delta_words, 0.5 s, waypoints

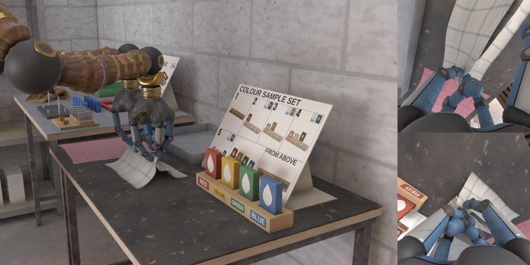R -135 407 1259, 2 100 1, -45 0 89, 0, tips 0 22 144, 11 0 178, 0 -23 104, -9 0 177. L -222 409 1427, 1 100 0, 20 0 -98, 94, tips 0 139 161, 12 -1 178, 0 26 113, -8 2 177. Base. Camera 487, 0 26 97, 100 1 0

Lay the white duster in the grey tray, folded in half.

R right 30 up 90 away 30 tipaway 3 ccw 1 tipright 6t500508489i492500496m500499505r505499497 L right 30 up 90 away 30 tipaway 4 ccw 1 tipright 7 open 1t500499501i492501495m500500501r505498497 B500501500
